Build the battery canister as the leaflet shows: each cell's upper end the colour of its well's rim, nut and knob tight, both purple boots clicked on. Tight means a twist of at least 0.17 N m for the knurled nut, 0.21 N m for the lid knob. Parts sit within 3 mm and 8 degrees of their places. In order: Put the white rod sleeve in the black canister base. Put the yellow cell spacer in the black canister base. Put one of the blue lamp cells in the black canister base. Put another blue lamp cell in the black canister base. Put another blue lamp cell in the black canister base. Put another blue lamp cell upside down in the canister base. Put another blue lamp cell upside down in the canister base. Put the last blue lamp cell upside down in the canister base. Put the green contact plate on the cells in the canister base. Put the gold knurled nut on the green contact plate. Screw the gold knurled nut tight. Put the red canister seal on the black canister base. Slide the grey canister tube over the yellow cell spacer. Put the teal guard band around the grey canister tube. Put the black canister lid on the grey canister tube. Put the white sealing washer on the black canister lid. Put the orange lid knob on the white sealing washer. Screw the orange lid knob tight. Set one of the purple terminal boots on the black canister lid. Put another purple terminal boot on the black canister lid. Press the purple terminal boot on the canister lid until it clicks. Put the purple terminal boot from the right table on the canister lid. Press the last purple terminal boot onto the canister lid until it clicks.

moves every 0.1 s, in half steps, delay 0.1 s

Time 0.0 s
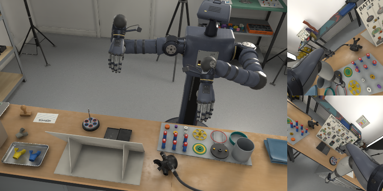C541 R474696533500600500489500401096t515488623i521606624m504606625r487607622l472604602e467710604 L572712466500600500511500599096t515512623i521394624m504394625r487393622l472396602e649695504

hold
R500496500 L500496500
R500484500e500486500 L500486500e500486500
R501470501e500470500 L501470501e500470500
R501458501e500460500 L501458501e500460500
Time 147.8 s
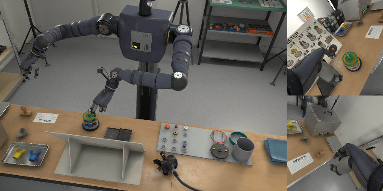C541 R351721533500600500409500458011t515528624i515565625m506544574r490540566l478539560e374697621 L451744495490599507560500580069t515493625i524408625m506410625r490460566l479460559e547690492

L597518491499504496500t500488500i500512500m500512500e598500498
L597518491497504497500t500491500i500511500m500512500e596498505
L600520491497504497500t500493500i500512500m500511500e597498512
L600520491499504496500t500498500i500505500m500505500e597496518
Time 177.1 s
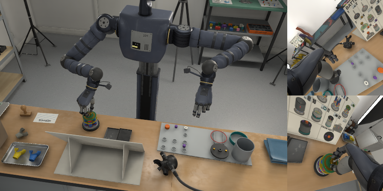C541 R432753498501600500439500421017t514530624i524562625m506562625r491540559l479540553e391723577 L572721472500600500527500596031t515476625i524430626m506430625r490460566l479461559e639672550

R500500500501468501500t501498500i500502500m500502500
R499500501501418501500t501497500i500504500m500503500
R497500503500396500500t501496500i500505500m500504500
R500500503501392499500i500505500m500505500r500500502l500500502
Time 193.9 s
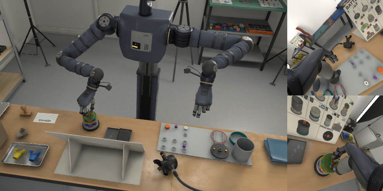C541 R432754498501600500437500423017t515529624i524562626m506562625r491541558l479540553e387716573 L572721472500600500527500596031t515476625i524430626m506430625r490460566l479461559e639672550

R501502501501506501500t500498500i500503500m500503500
Rt500497500i500504500m500504500
R500500500t500495500i500507500m500505500r500500501l500500501
Rt500497500i500505500m500504500r500500502l500499503
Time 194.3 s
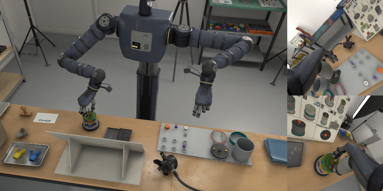C541 R432754499500600500433500426024t515526624i524565626m506566625r491540559l479540554e389717571 L572721473500600500527500596031t515476625i524430626m506430625r490460566l479461559e639672550

Ri499503500l500499504
Rr500500502
R500500500500482500500r499500502l500500503
R500500500500440500500l501500502
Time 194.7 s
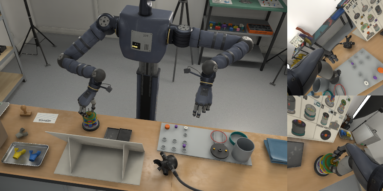C541 R432754498500600500434500425030t515524624i524569626m506569625r491540562l478539558e389717571 L572721472500600500527500596031t515476625i524430626m506430625r490460566l479461559e639672550

R499500501500406500500r500500502
R497500503500394500500r500500502
R500498503499396499500r500500502e453434547
R500498500500406497500r500500502
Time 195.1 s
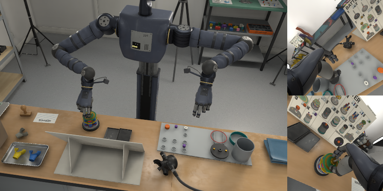C541 R432754499499600501498501400030t515524624i524569626m506569625r490540564l479538559e379708581 L572721473500600500527500596031t515476625i524430626m506430625r490460566l479461559e639672550

R499498499500416497500e478452512
R499498499500422497500
R499498499499424499500
R497500500499422499500
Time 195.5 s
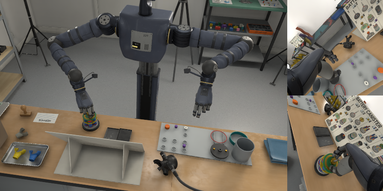C541 R432754499499600501558501418030t515524624i524569626m506569625r490540566l479539559e374698584 L572721472500600500527500596031t515476625i524430626m506430625r490460566l479461559e639671550

R499498499500418497500
R501498499500414497500
R501500499499408499500t500505500i500494500m500495500
R501500499500400500500
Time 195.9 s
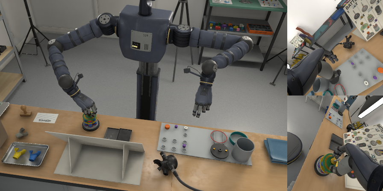C541 R432754499500600500595500469030t515524624i524569626m506569625r490540566l479539559e377698577 L572721472500600500527500596031t515476625i524430626m506430625r490460566l479461559e639671550

R500498500500416500500t500505500i500494500m500495500
Rt500504500i500494500m500494500
R501500501501514501500t500499500i500496500
R500500503501564501500i500499500m500494500e472490547
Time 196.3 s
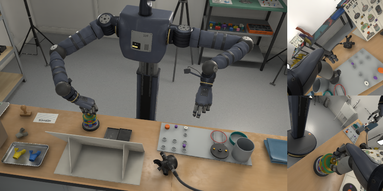C541 R432754498500600500599500513019t515528625i524563626m506562626r490540566l479539559e383700565 L572721472500600500527500596031t515476625i524430626m506430625r490460566l479461559e639671550

R497502503500592500500t501507499i499497499m500499499
R497502503500596500500t502514497i499495498m500498498r500500498l500501498
R499500501500592500500t502517496i499491497m500494496r500500497l501500497
R500500500500586500500t502514496m500492496l501500497
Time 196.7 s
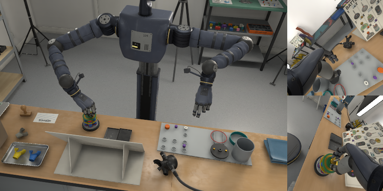C541 R432754499500600501586501449017t515530624i524562626m506562626r490540565l479539558e376698577 L572721473500600500527500596031t515476625i524430626m506430625r490460566l479461559e639672550

R501502501499580501500r500500497l501500497
R501502501499578501500r500500497
R501500501500580500500l500500498
R501500501500582500500r500500497l500500498
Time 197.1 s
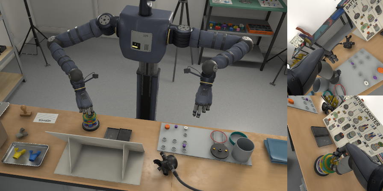C541 R432754498500600501541501409016t514530624i524561626m506561625r490540561l479539555e374697584 L572721472500600500527500596031t515476625i524430626m506430625r490460566l479461559e639672550

R501500501499588501500
R501500501499598501500r500501497l500501498
R501500501499604501500
R501500499500602503500t502511497i498493498m499494498
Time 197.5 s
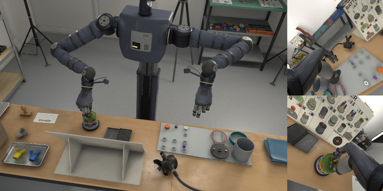C541 R432754499501600500472501404016t515530624i524561626m506561625r491540558l479540553e379706580 L572721472500600500527500596031t515476625i524430626m506430625r490460566l479461559e639672550

R501500499500572503500t501505499i499497499m500497499r500500501
R501500501501532501500t500499500i500501500m500501500r500499501l500499501
R501500501501474501500t500498500i501502500m501502500
R501500501501422501500t500497500i500503500m500503500
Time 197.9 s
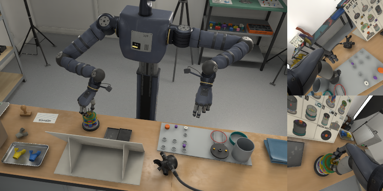C541 R432754498501600500437500422019t514528624i524562626m506563625r491540558l479539553e387715571 L572721472500600500527500596031t515476625i524430626m506430625r490460566l479461559e639672550

R499500501500398500500t500496500i500504500m500504500
R499500501500394500500t501496500i500507500m500506500r500500502l500500502
R500500500499402499500t501498500i500505500l500500503e463436536
R500498500500412497500r499501505l501499503
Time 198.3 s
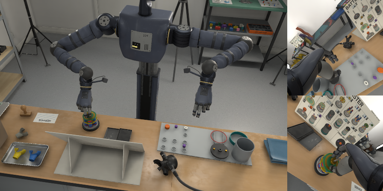C541 R432754499499600501507501400029t515524624i524568626m507568625r491540559l479539554e378705582 L572721473500600500527500596031t515476625i524430626m506430625r490460566l479461559e639672550

R499498499500418497500t500501500r499500504l500500502
R499498499499422499500i499500500r500500502l500500502
R497498500499424499500r500500502l500500502
R499500499501420499500r500500502
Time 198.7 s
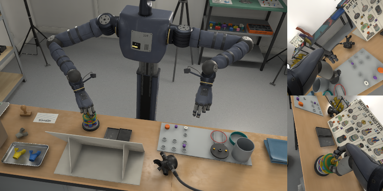C541 R432754499499600500564501423030t515524624i524570626m507570625r490540563l478539557e374696583 L572721472500600500527500596031t515476625i524430626m506430625r490460566l479461559e639672550

R500500500501416499500l501500502
R501498499499410499500t500504500i500496500m500497500r500500502
R501500499499402499500t500505500i500494500m500495500l500501501
R501498499500402500500t500505500i500494500m500495500
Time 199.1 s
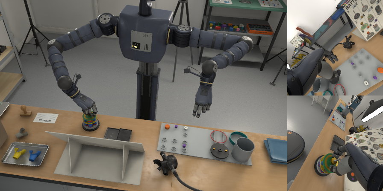C541 R432754499500600500598500478027t515526625i523568626m507568625r490540566l479538559e377697575 L572721472500600500527500596031t515476625i524430626m506430625r490460566l479461559e639672550

R500498500500438500500t500505500i500494500m500495500e526500448
R500500500500486500500t500499500i500494500m500495500
R500500503501540501500i500498500m500495500
R500500503501584501500t500507498i500496498m500499499r500500499
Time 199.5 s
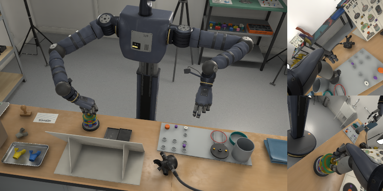C541 R432754498500600500600500509020t515527625i524562626m507563626r490540566l478539560e382698565 L572721472500600500527500596031t515476625i524430626m506430625r490460566l479461559e639672550

R497502503500596500500t501515496i499496498m499498498r500500497l501500498
R497502500500592500500t502519495i499493498m499496498e471480561
R500500500500586500500m499494498r500500497l501500497
R503500500499580501500t503514496i498491497m500493497r500500497e487496539
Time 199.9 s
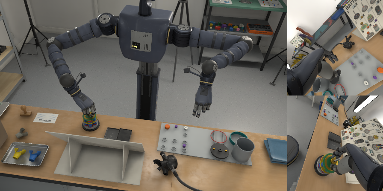C541 R432754499500600501582501443017t514531624i524563626m506563625r490540564l479539558e376696578 L572721473500600500527500596031t515476625i524430626m506430625r490460566l479461559e639672550

R503500500499574501500r500500497l501500497
R500500500500576500500r500500497
R500500500500578500500
R500500500499582501500m500494498r500500497l500500498
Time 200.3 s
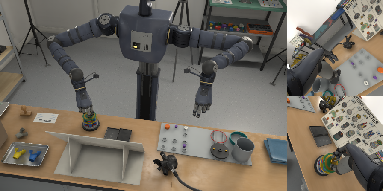C541 R432754499500600501537501407017t514530624i524562626m506562625r490540560l479539555e374697584 L572721472500600500527500596031t515476625i524430626m506430625r490460566l479461559e639672550

R500500500499592501500
R501500499500602500500
R501500499500606500500r500501498l500501498
R500500500500596503500t502510497i499494498m500496498r500501499l500501499
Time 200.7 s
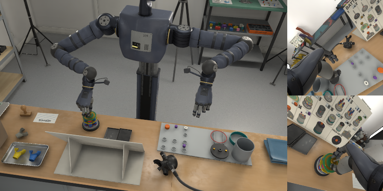C541 R432754499501600500466501406017t515530624i524562626m506563625r491539558l479539553e379706579 L572721473500600500527500596031t515476625i524430626m506430625r490460566l479461559e639672550

R500500500500560503500t501503500i500498500m500499500r500500501l500500501
R500500500501526501500t500499500i500501500m500501500r500499501l500499501
Rt500498500i500503500m500502500
Rt500497500i500504500m500504500
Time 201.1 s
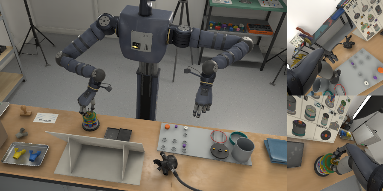C541 R432754498501600499433500426020t514528625i524563626m506564625r491539558l479540553e387714571 L572721472500600500527500596031t515476625i524430626m506430625r490460566l479461559e639672550

Rt500496500i500505500m500505500
Rt501497500i500504500r500500502l500500502
Rr499501505l500500505
Rm500501500r500500504
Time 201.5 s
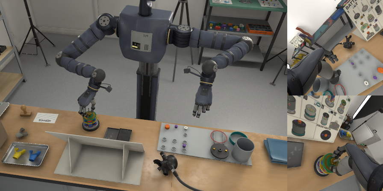C541 R432754498500600500433500426029t515525624i524569626m506569625r491539559l478539554e387714570 L572721472500600500527500596031t515476625i524430626m506430625r490460566l479461559e639672550

R500500500500490500500
R500500500500450500500r500500502l500500502e467468532
R500500500500410500500
R500500503500394500500
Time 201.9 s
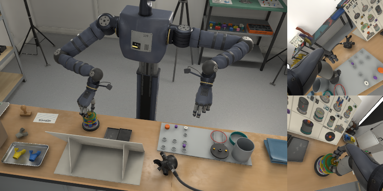C541 R432754498500600500455500411029t515524624i524569626m506569625r490539564l478539558e384711573 L572721472500600500527500596031t515476625i524430626m506430625r490460566l479461559e639672550

R498500504501394499500r500500502l501500501
R499498501500406497500e466436531
R500498500499416499500r500501501
R499498499499420499500r500501501
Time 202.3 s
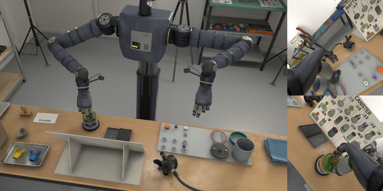C541 R432754499499600501528501404029t515524624i524569626m506569625r490539566l479539560e375699583 L572721473500600500527500596031t515476625i524430626m506430625r490460566l479461559e639672550

R499498499500424497500
R499498499500426497500
R499500499500422497500
R499500499499416499500
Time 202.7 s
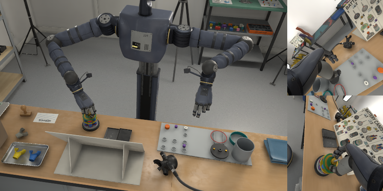C541 R432754499499600501577501436029t515524624i524569626m506569625r490540566l479539560e374694581 L572721473500600500527500596031t515476625i524430626m506430625r490460566l479461559e639672550

R501498499499410499500t500505500i500494500m500495500
R501498499500402500500
R500500500500406500500t500505500i500494500m500495500
R500500500501446499500t500502500i500494500m500495500
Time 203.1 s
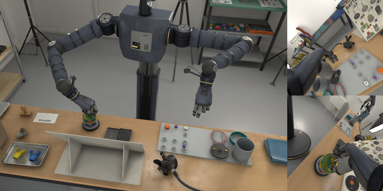C541 R432754498500600500600500501021t515528625i524564626m506565625r490540566l479539560e379697569 L572721472500600500527500596031t515476625i524430626m506430625r490460566l479461559e639672550

R500500500501498501500t500499500i500498500m500495500
R500500503500552503500m500495500e477488537
R500500503500588500500t500503499i499497499m500499499
R497500503500594500500t501510498i499494499m500499499r500500499l500500499
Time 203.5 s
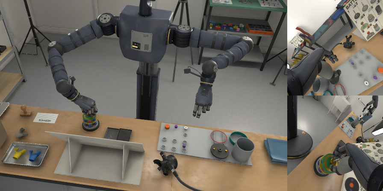C541 R432754498499600500599501489020t515526625i524562626m506561626r490540566l479539560e380697568 L572721472500600500527500596031t515476625i524430626m506430625r490460566l479461559e639672550

R499500501500590500500t501515497i499492498m500496498r500500497l500500497
R501500501499584499500t502516496i499490497m500493497e483498550
R501500501499578501500r500500497e492514542
R500502503499576501500i498490497m499492497r500500497l501501498
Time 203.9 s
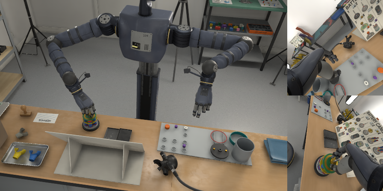C541 R432754499500600501571501430016t514529624i525561626m506562625r490540564l479539557e374695581 L572721472500600500527500596031t515476625i524430626m506430625r490460566l479461559e639672550

R501502501500578500500l501501498
R501500501500580500500t503515496r500500497l501501498
R500500500499584501500r500500497l500500498
R500500500499594501500
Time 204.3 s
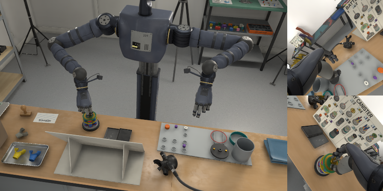C541 R432754499500600501519501402016t514530624i525561626m505561625r491540560l479540555e375699584 L572721472500600500527500596031t515476625i524430626m506430625r490460566l479461559e639672550

R500500500499604501500r499501497l500500498
R500502500499606501500
R501500501500590503500t502509497i499494498m500496498r500500499
R501500501501554501500t500502500i500499500m500499500r501499501l500500501
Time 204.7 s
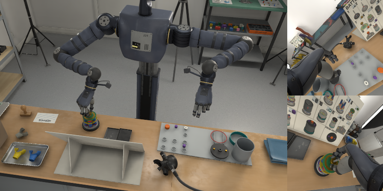C541 R432754498501600500446500416016t514529624i525560626m505561625r490541557l479540552e383711576 L572721472500600500527500596031t515476625i524430626m506430625r490460566l479461559e639672550

R501500501501522501500t500499500i500501500m500501500
R501500501t500498500i500503500m500502500r500500501
Rt500497500i500504500m500504500
Rt500494500i500508500m500506500r500500502l500500501
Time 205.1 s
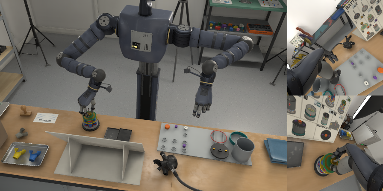C541 R432754499500600500433500426021t514527625i525563626m505563626r491540559l479540553e388715570 L572721472500600500527500596031t515476625i524430626m506430625r490460566l479461559e639672550

Rt501497500i499507499m500506500r500500503l501499503
Ri499504499r500500504l501498503
Rm501501500r499500504l501498503
R499500501500484500500r499501503l500500502e484484509
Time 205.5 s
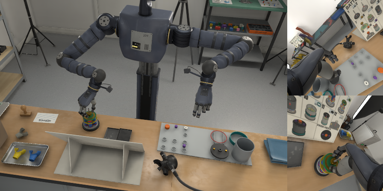C541 R432754498500600500433500426031t515524625i524570625m506570626r491540562l479539556e388715570 L572721472500600500527500596031t515476625i524430626m506430625r490460566l479461559e639672550

R499500499500442500500r500500502l500500502
R499498499500406500500r500500502
R497498503500392497500l500500501
R498498504500396497500e456438550
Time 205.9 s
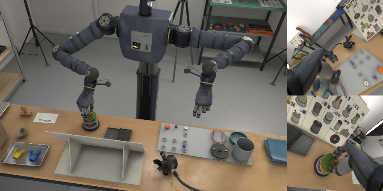C541 R432754498499600501478501403030t515524624i524570625m507569626r490540565l479539559e381709577 L572721472500600500527500596031t515476625i524430626m506430625r490460566l479461559e639672550

R500498500499408499500e469440525
R500498497499416499500l500500501
R499498499500420497500
R499500499500422497500
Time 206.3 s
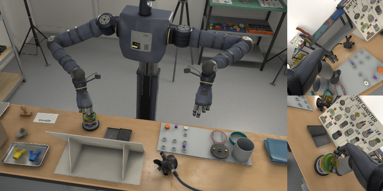C541 R432754499499600501545502411030t515524624i524570625m507569626r490540566l479539559e374697584 L572721472500600500527500596031t515476625i524430626m506430625r490460566l479461559e639672550

R499500499499424499500
R500498500499420499500
R501498499500414497500
R501500499500406497500
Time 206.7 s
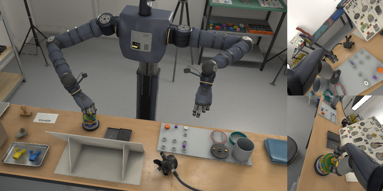C541 R432754499499600500588501453030t515524624i524570625m507569626r490540566l479539560e375695579 L572721473500600500527500596031t515476625i524430626m506430625r490460566l479461559e639672550

R501500499500398500500
R500498500500414500500
R500498500500456500500
hold
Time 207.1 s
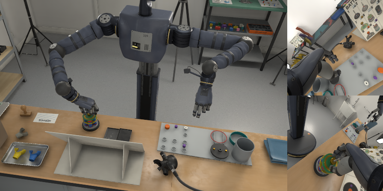C541 R432754498501600500599499516030t515524624i524570625m507569626r490540566l479539560e382698565 L572721472500600500527500596031t515476625i524430626m506430625r490460566l479461559e639672550

R499500501
Rt500506500i500495500m500494500
hold
Ri500495500m500494500
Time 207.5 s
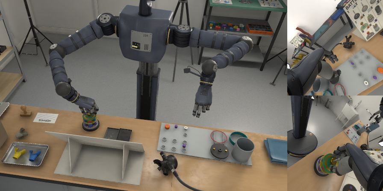C541 R432754499500600500598500517025t515526625i524567625m507566626r490540566l479539560e382698564 L572721473500600500527500596031t515476625i524430626m506430625r490460566l479461559e639672550

Rt500505500i500495500m500494500
Rt500499500i500495500m500499500
Ri500497500m500500499
Rt501514496i499495498m499493497r500500499l500501499
